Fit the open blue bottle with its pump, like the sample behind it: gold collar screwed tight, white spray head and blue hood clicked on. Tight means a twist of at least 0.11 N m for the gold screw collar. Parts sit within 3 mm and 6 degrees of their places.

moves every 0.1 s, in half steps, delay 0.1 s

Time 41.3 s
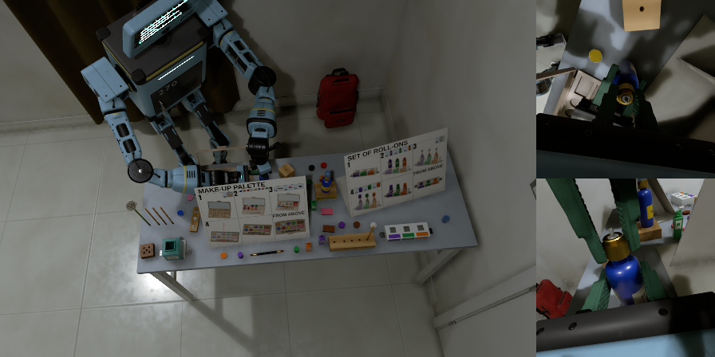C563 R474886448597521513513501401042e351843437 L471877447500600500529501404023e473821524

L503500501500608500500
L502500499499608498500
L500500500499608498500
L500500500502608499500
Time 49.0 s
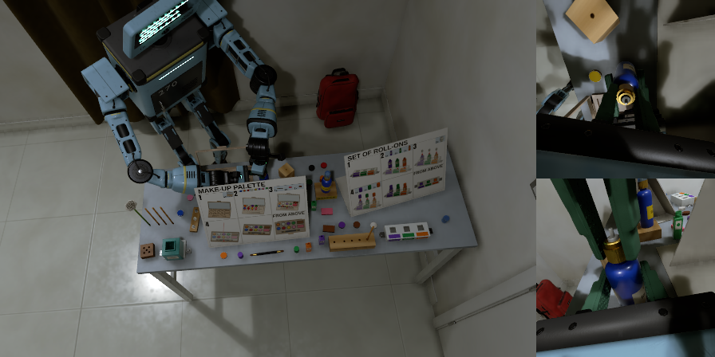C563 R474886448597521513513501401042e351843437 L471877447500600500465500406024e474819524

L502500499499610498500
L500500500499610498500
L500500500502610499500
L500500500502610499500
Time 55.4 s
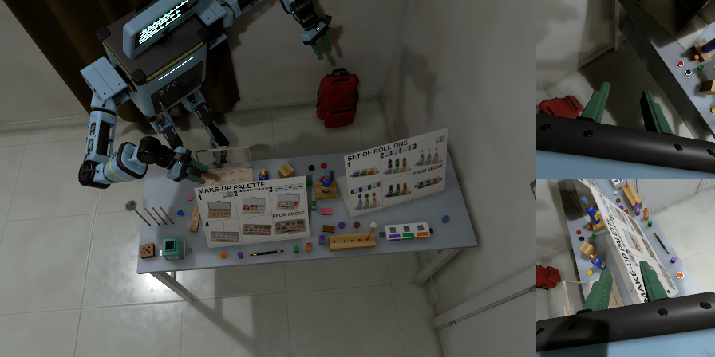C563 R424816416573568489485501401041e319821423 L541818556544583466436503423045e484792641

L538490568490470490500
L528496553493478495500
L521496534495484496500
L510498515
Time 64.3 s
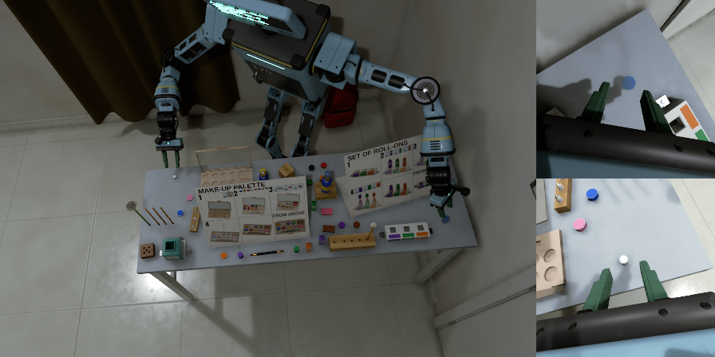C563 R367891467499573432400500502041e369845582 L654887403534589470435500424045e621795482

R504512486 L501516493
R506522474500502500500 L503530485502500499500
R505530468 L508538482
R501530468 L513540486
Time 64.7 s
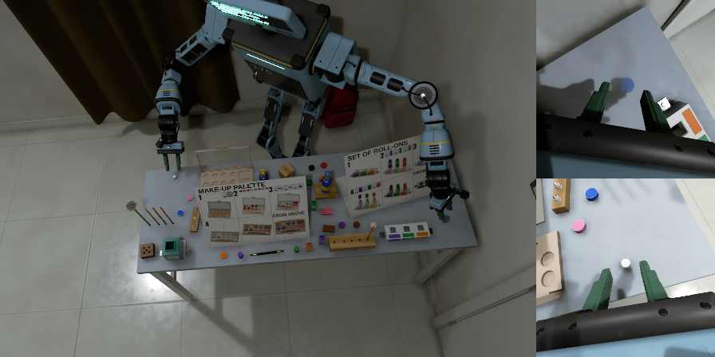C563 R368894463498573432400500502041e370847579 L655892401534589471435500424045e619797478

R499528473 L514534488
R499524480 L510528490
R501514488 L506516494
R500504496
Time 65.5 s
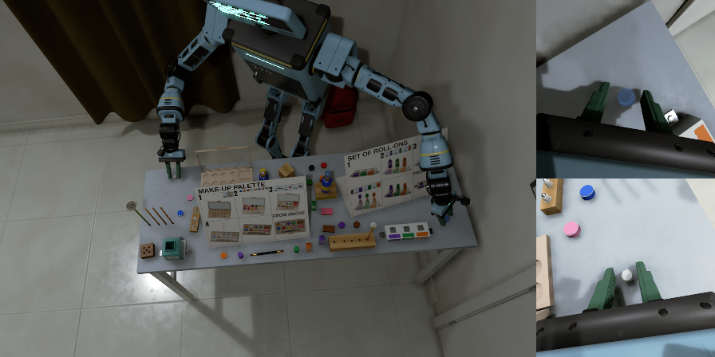C563 R368900458498573432400500502017e374850572 L657899399535589471435500424031e615802470

L500500500500500500468
L500500500
hold
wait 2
R500482500 L500480500
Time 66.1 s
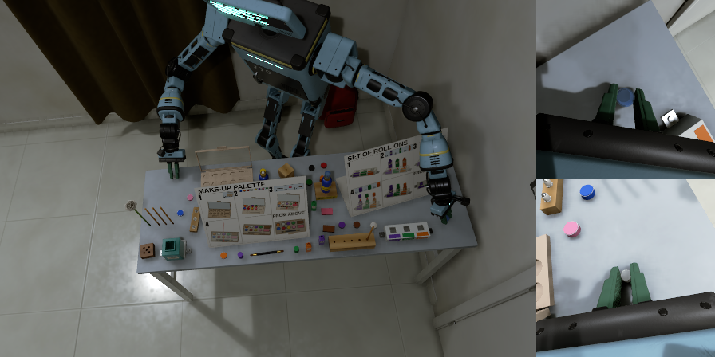C563 R368900458498573432400500502015e374850572 L657899399535589471435500424023e615802470

R500460500 L498460496
R505440502500496500500 L494446485505500502500
R515432503501488497500e474468507 L487446466512500505500
R535426502501480497500 L474454446519502506500
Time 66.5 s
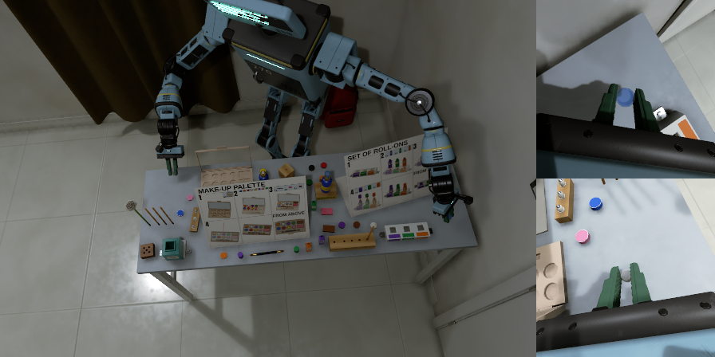C563 R369890458500573431400500500015e372848573 L657890397534590473435502424023e616800473

R555426505503472496500 L461462435522504507500
R569438502503470496500 L445460452516508505500
R579450494501470497500 L433454481505514502500
R587462490501472497500 L428448502498518501500
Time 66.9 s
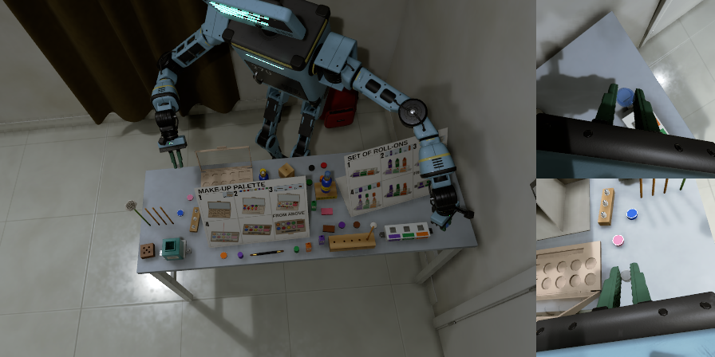C563 R381876459515574434402502480015e367842573 L646881385528594483431508428023e609803463

R599468486501472497500 L418442512494520501500
R607476479501472497500 L411438516492520498500
R612482477499472498500 L409436517490522498500e534490552
R610486477500474500500 L408438519491522500500e524498541
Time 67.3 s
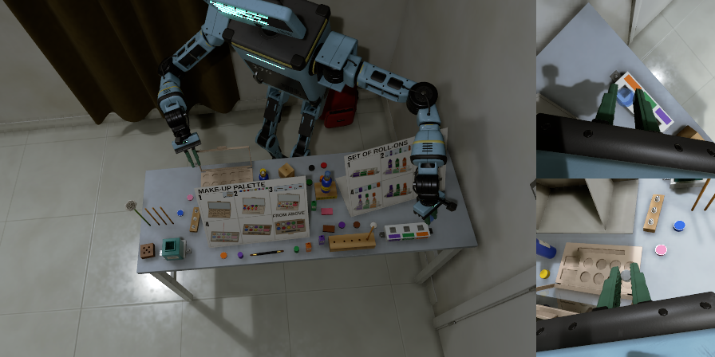C563 R403869456530573439408504460015e369842565 L628868388527593475421506439023e617797474

R611490479500476500500 L408440519493522499500
R611492479497476499500 L408440519493522499500
R612496481498476501500 L407442520493522499500
R612494481498478501500 L405442521493522499500
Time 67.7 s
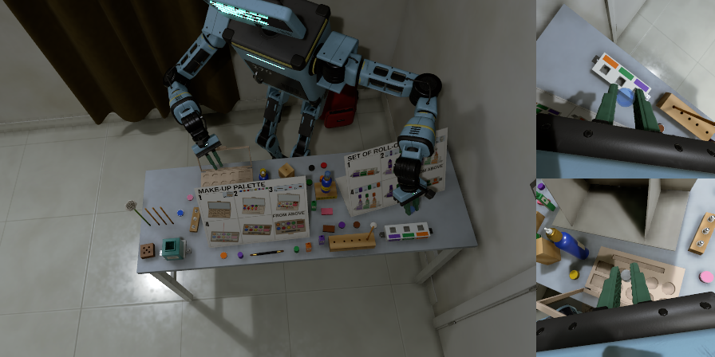C563 R428867452540573445418503443015e375845553 L608854392522591465412504453023e621796482

R611494484498478501500 L403450527496522500500
R610494489498478501500 L401462535500520500500
R604490492498480501500 L401476544503518501500e497506490
R594492493498482501500 L400488551505518502500
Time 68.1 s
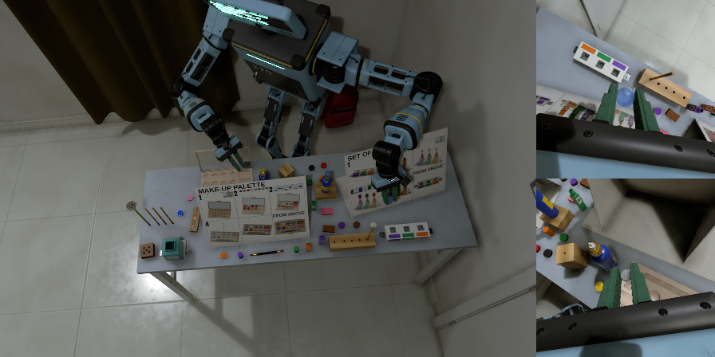C563 R452866449548573451428501430015e384847540 L587844398517590459406503467023e622795483

R570494495498486501500 L406496553510516502500
R545496499498490501500 L417504549512514501500
R518496500 L437502536507510501500
L460502523505506502500
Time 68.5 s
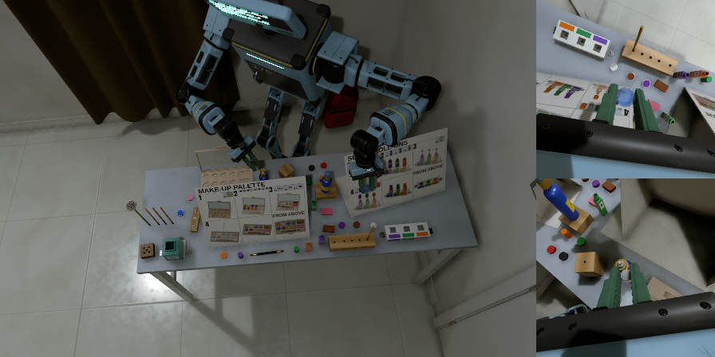C563 R466865448552573455435500424015e392846532 L566843409512592463402504479023e619796478

R500500500 L482502512
hold
hold
hold
R511502494
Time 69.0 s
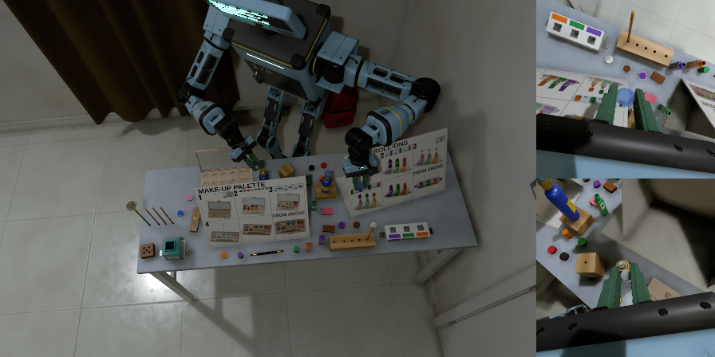C563 R466865448552573455435500424015e392846532 L564843411511593464402504480023e619796477

R524504490
R529504487
R526502489
R514500492
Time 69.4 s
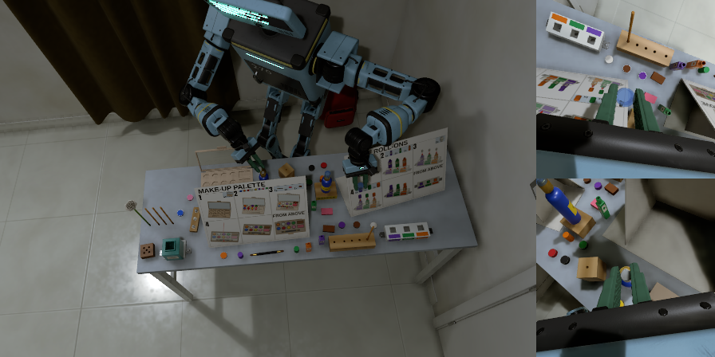C563 R470865446552573455435500424015e395847529 L564843410511593464402504480023e619796477

R505500497
hold
hold
R501502502503500501500
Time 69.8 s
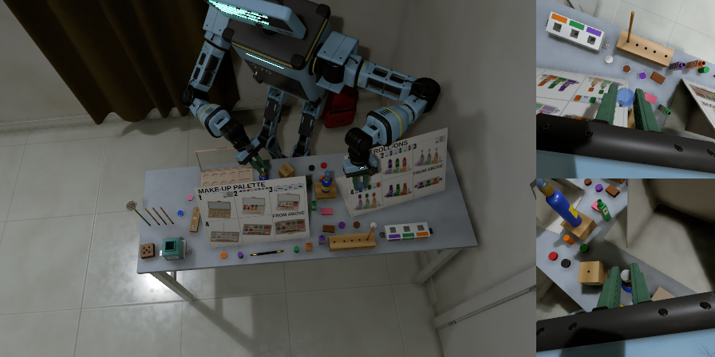C563 R472865445552573455435500424015e397847528 L564843410511593464402504480023e619796477

R501504502
R500510500
R500514500
R498516501
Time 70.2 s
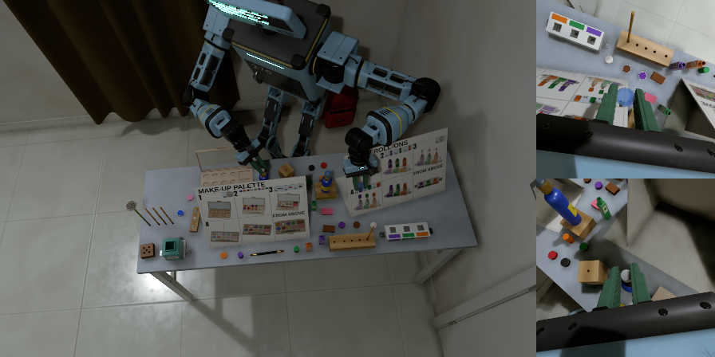C563 R472867445552573456435500424015e397847528 L564843410511593464402504480023e619796477

R498520501
R498526501
R500528500
R500522500
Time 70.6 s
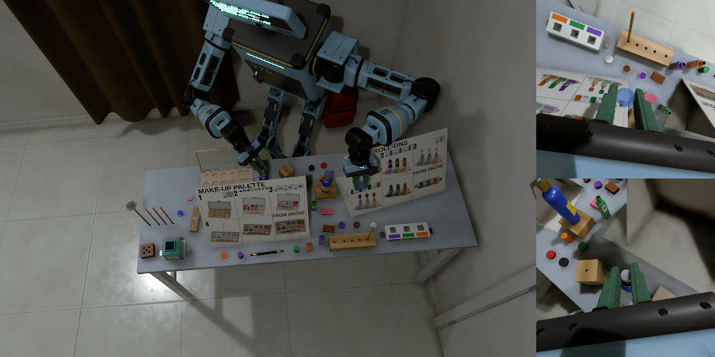C563 R472868445553572455435500424015e397848529 L564843411511593464402504480023e619796477

R499518503
R499512503
R500504500
R500502500
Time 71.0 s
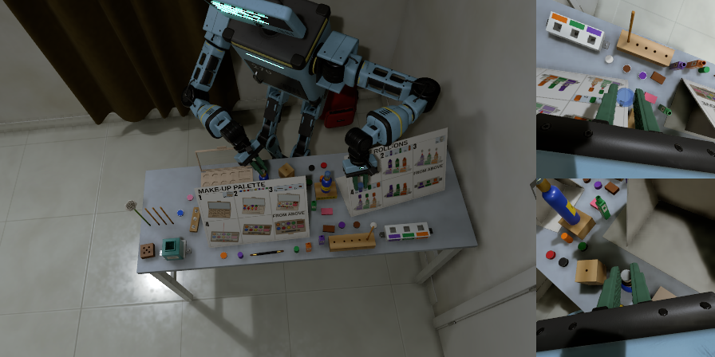C563 R472868445552572455435500424015e397848529 L564843411511593464402504480023e619796477

hold
hold
R500494500
R500488500
R500488500
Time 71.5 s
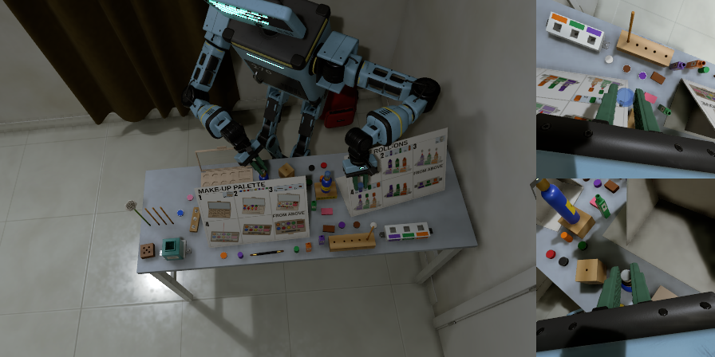C563 R472868446552573456435501424015e397847528 L564843410511593464402504480023e619796477

hold
hold
hold
R500508500 L484500508
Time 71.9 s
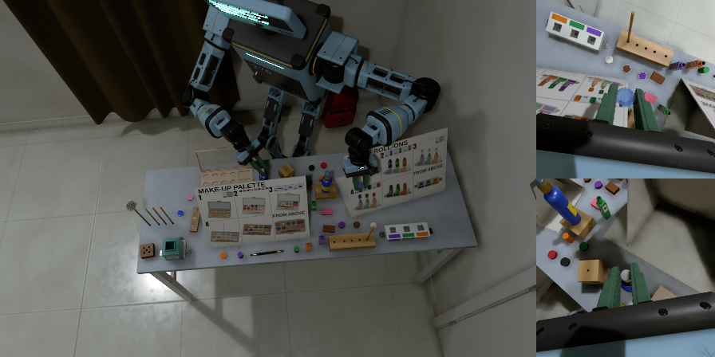C563 R472867446552573456435500424015e397847528 L564843410511593464402504480023e619796477

R500514500500500500525 L467500520504502503500
R500510500 L446502531505502504500
R498500501 L430502542507502505500
R492490506 L417502549507504505500
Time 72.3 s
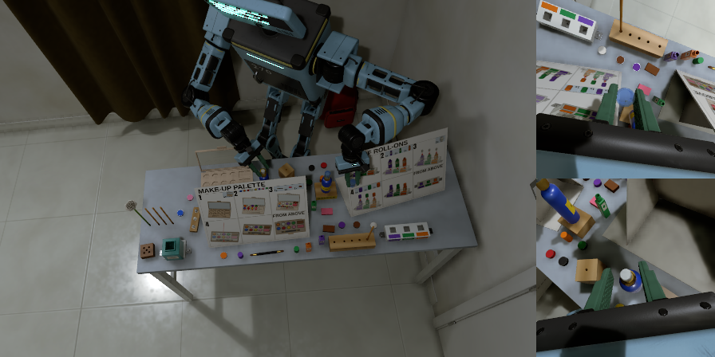C563 R472868446552573456435500424040e397847529 L555843415509594466402502481023e617796474

R482478514 L412502551508504507500
R470464520 L411502554508504507500
R459454524 L413502553510504506500
R440452519 L412504551508504507500e444498441
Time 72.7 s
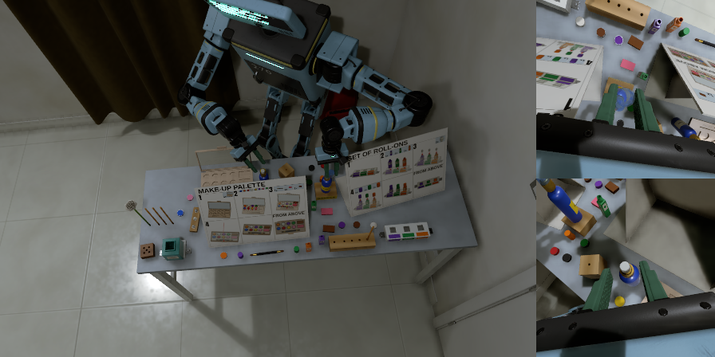C563 R467862449552573456435500424040e393846530 L536844427503596471401499484023e609796463

R427456512 L409506551507502505500
R419458509 L409506546504502503500
R417456506 L411512545
R422462507 L412516543499502498500
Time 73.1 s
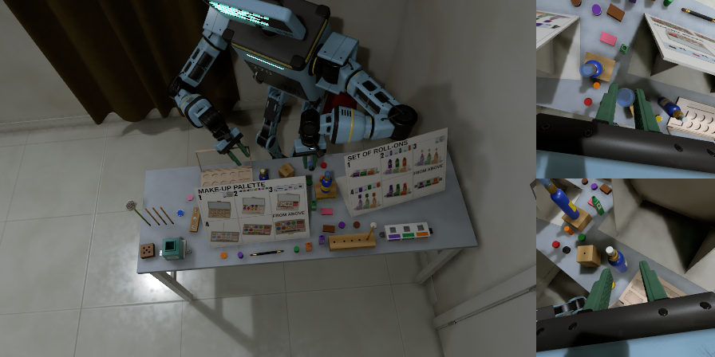C563 R448851452552573456435500424040e381840536 L513846438500597475401496486023e589796446

R433466506 L412520538495502496500
R448474505 L411522536494502494500e375504453
R465484503 L411524536492502493500
R484492500 L413528533488502495500
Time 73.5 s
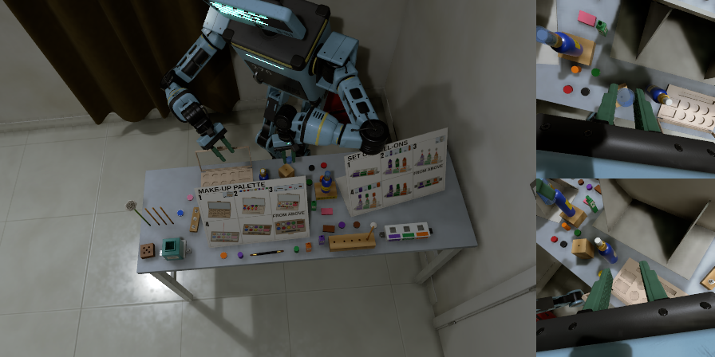C563 R437846453552573456435500424040e376836539 L496849445504596472401500487023e570798437

L416538533486502496500e375506487
L425544529484504500500e385496498
L435544523480506501500e404506503
L455536517484506504500e432520509
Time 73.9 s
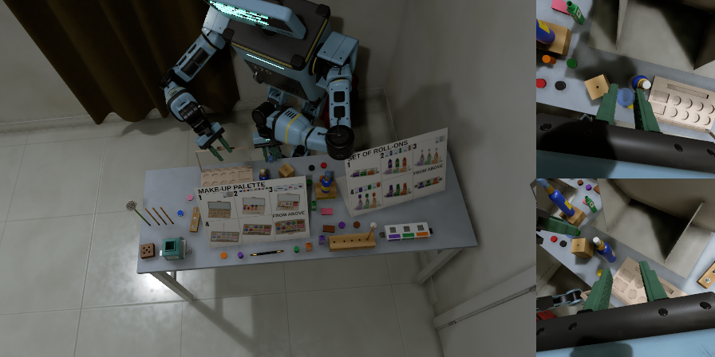C563 R436845453552573456435500424040e375835540 L478858452506592461401502489023e542799433

L470522512490504503500e458514506
L485512506
R500502500 L496504500498500501500
L500500500
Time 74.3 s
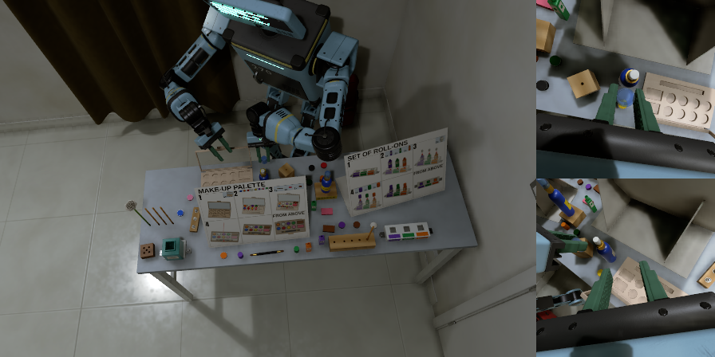C563 R436845453552573456435500424040e375835540 L472863454504589455400500491023e532802434

hold
L499500498
L499500489
L496502480
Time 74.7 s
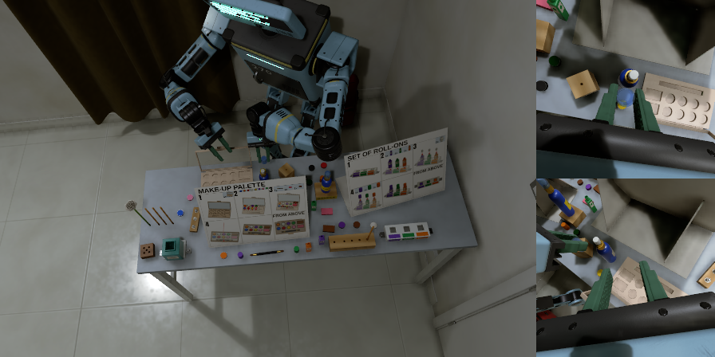C563 R436845453552573456435500424040e375835540 L472863453504589455400500491023e532802434

L493502470
L493502465
L495502469
L497502477
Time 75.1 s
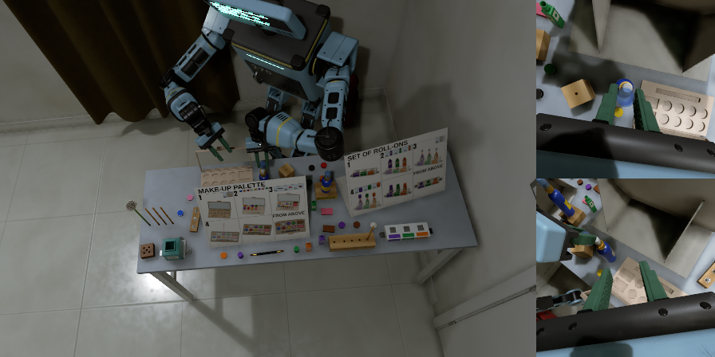C563 R436845453552573456435500424040e375835540 L471863447504589455400500491023e534801434

L498504488
L498508496
L498512501
L500510500
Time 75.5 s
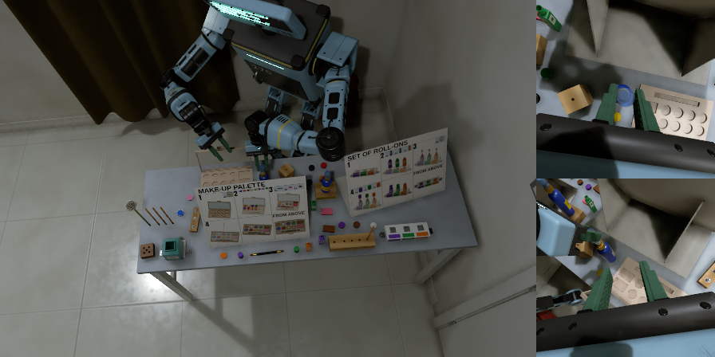C563 R436845453552573456435500424040e375835540 L471864444504589455400500491023e535802434

L500506500
hold
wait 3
L501500502
hold
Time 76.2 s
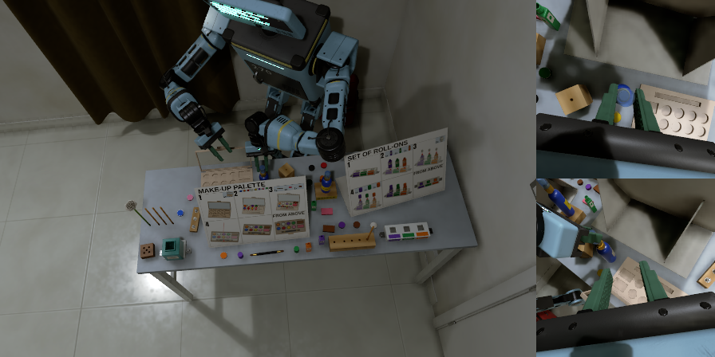C563 R436845453552573456435500424040e375835540 L471866444504589455400500491023e535803434

L501500502
hold
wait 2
L499508498
L499514498502500499500
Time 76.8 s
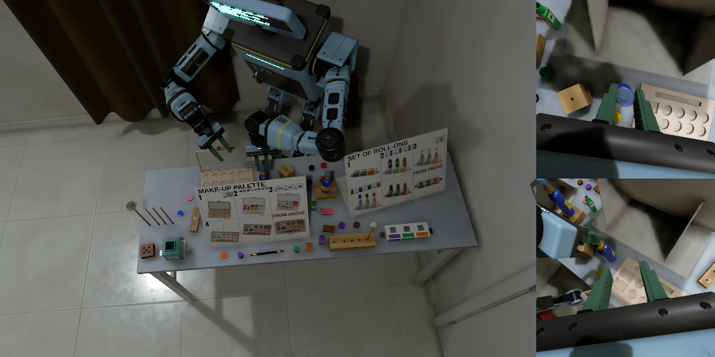C563 R436845453552573456435500424040e375835540 L471866445504589455400500491023e535803434

L500514500
L500512500
L500510500
L500506500
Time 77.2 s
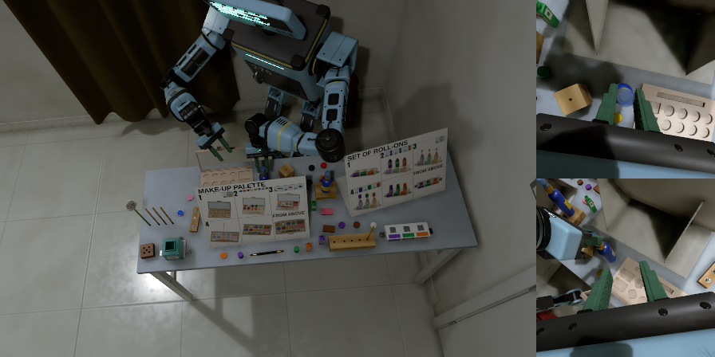C563 R436845453552573456435500424040e375835540 L471869445504589455400500491023e535804434

L500506500
L500508500
hold
L500508500
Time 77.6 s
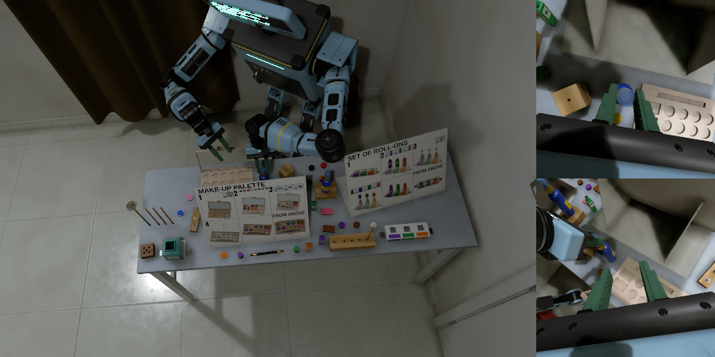C563 R436845453552573456435500424040e375835540 L471869445504589455400500491023e535805434

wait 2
L502504499
L501502497499498498500
L501502497499484498500e488498502
L502502499500476500500
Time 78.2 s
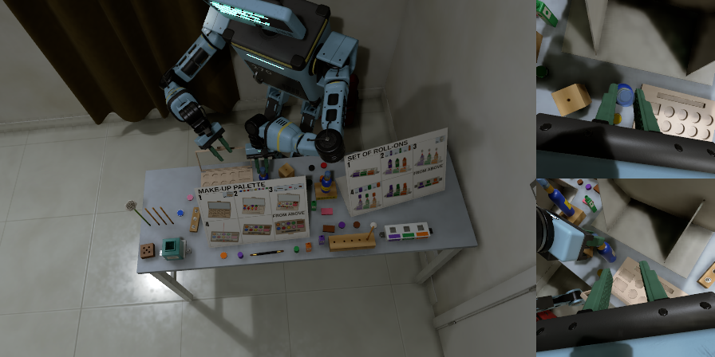C563 R436845453552574456435500424040e375835540 L470869444505589455401500489023e534805434

L500502500500496500500
L500502500502522499500
L500502500500534500500
L498502501500532500500
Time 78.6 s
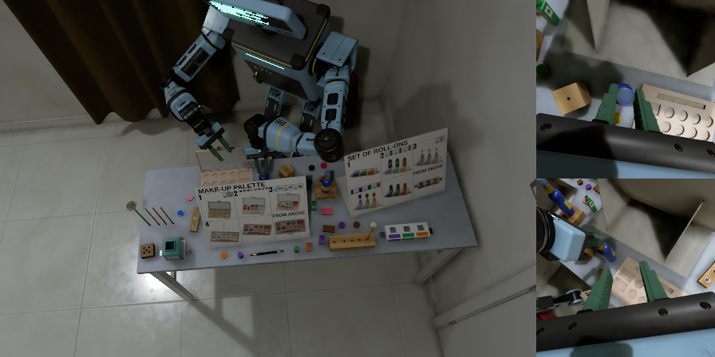C563 R436845453552573456435500424040e375835540 L470869444504589455400500492023e534805434

L498502501500506500500
L500500500500478500500
L500500500500466500500e475504504
L499500498500468500500
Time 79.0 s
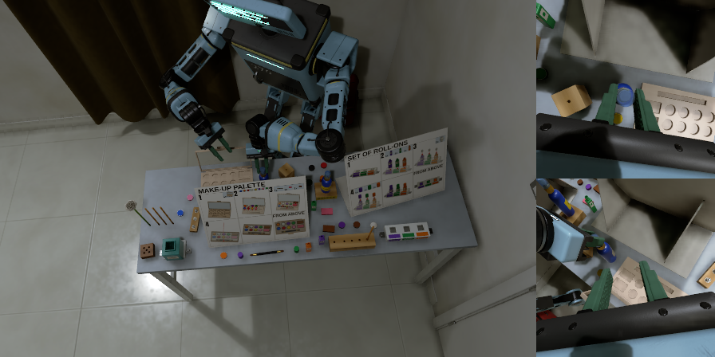C563 R436845453552573456435500424040e375835540 L470870445505589455400500490023e535805434

L501500497500494500500
L502500499500520500500
L500500500500526500500
L498504501500522500500
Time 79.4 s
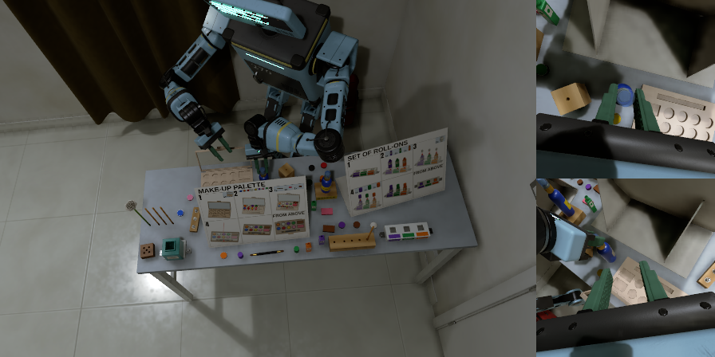C563 R436845453552573456435500424040e375835540 L470870444504589455400500491023e534805434

L498506501
L500504500
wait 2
L500510500
L500516500
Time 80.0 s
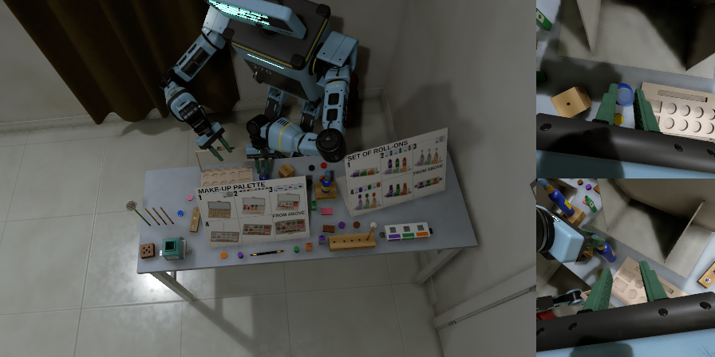C563 R436845453552573456435500424040e375835540 L470870444501589455400500498023e536805434

L500522500
L500526500
L502528499
L502526499
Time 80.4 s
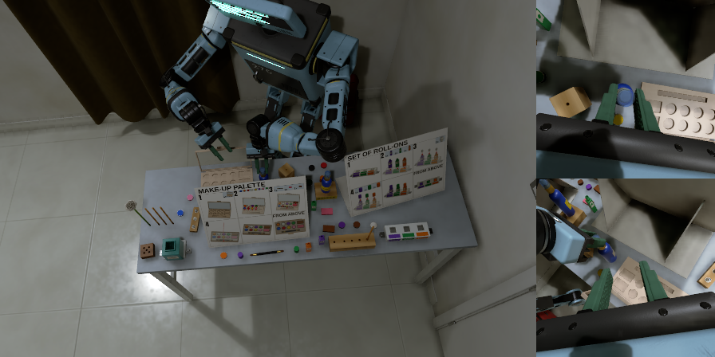C563 R436845453552573456435500424040e376835540 L470871444501589454400500497024e535805434

L502520499
L502512499
L502506499
L500502500
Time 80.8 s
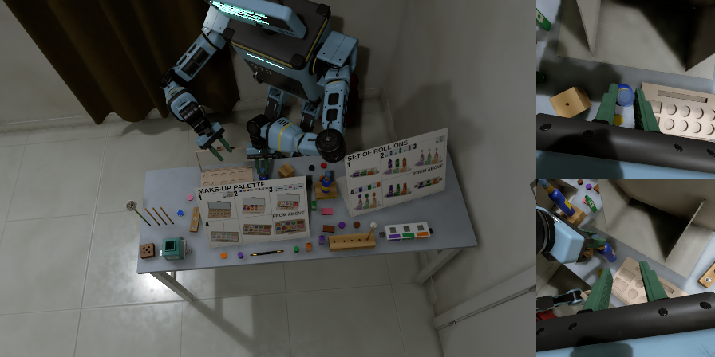C563 R436846453552573456435500424040e376835540 L470871444501589454400500498023e535805434

L500500500
hold
hold
hold
L500494500
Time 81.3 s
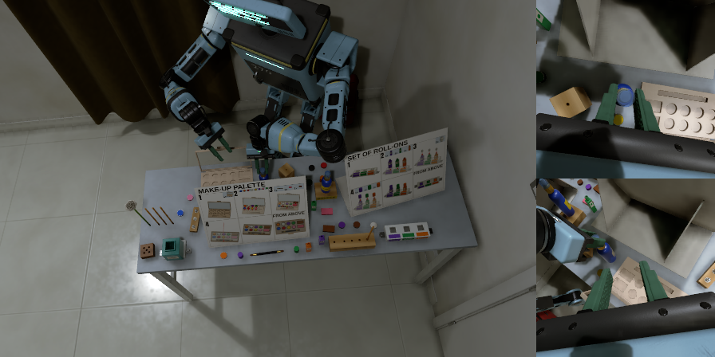C563 R436845453552573456435500424040e375835540 L470871444501589454400500498023e536805434

L500488500
L500488500
hold
hold
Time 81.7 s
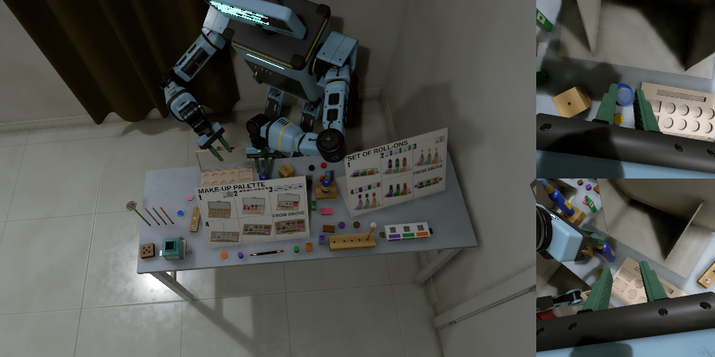C563 R436845453552573456435500424040e375835540 L470869444501589455400500498023e536804434

hold
L500508500e497496499
L500514500500500500522
L500510500
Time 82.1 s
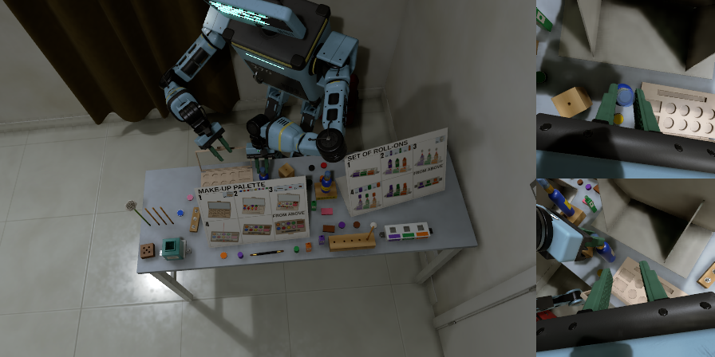C563 R436846453552574456435500424040e375835540 L470871444501589455400500498024e535804434

hold
hold
L499498503
L500486509
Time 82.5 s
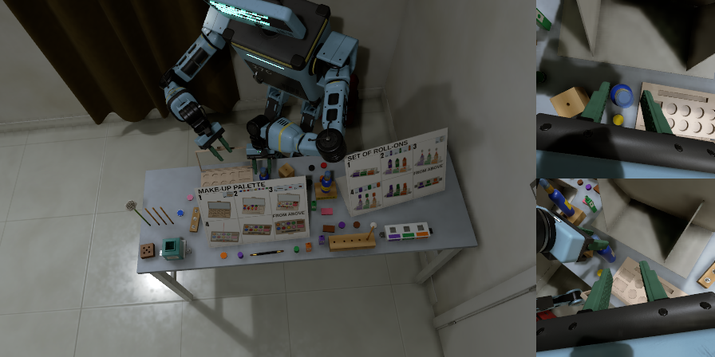C563 R436845453552573456435500424040e375835540 L470871444501589455400500498045e535804434

L501470515
L501450522
L500436530
L500428534e482452500
